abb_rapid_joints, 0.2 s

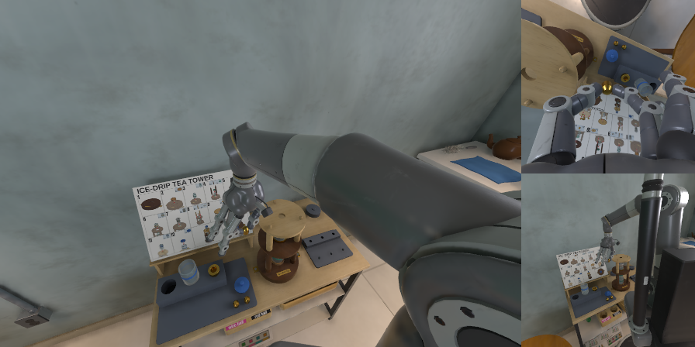R joints -9 -1 27 109 -22 87 -125, 386 257 343, -4 4 -100, -70 72 6, 16, tips 0 -22 175, 30 95 176, 0 17 178, -30 102 174. Torso joints 645. Base. Camera 27 167 811, 81 9 -58, 12 -99 0
MoveAbsJ [-9.1,-1.4,26.6,108.6,-21.5,87.2,-125.1], vmax, fine, tool0;
g_MoveTo 15.6;
Set_thumb [0.0,-22.1,175.3];
Set_index [30.3,95.1,175.9];
Set_middle [0.0,16.8,177.6];
Set_ring [-30.3,101.8,174.1];
Set_torso [644.8];
Set_base [0.0,0.0,0.0];

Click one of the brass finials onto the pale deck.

MoveAbsJ [-6.7,1.6,24.0,103.1,-24.3,90.7,-126.0], vmax, fine, tool0;
g_MoveTo 0.7;
Set_thumb [0.0,-9.8,170.6];
Set_index [30.3,94.7,176.1];
Set_middle [0.0,-0.3,170.0];
Set_ring [-30.3,107.7,169.7];
